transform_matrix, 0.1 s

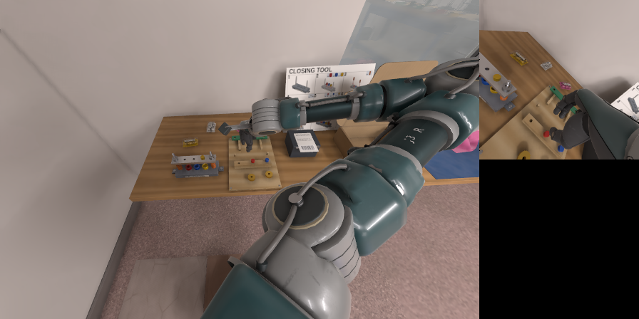R 315 -441 142, 1 0 -100, 78 -63 1, 25, tips 15 27 124, 23 67 125, 6 67 125, -10 40 66, -21 39 60. Base. Head -54 50. Camera 79 -92 571, 39 -50 -77, -80 -59 -2
matrix: 0.632 0.775 0.013 0.315 0.775 -0.632 -0.003 -0.441 0.006 0.012 -1.000 0.142; gripper: 0.025; thumb: 0.015 0.027 0.124; index: 0.023 0.067 0.125; middle: 0.006 0.067 0.125; ring: -0.010 0.040 0.066; little: -0.021 0.039 0.060
base: 0.000 0.000 0.000
head: -0.936 0.873

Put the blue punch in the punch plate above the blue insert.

matrix: 0.704 0.710 0.007 0.278 0.710 -0.704 -0.003 -0.471 0.003 0.007 -1.000 0.121; index: 0.023 0.066 0.125; little: -0.021 0.039 0.059
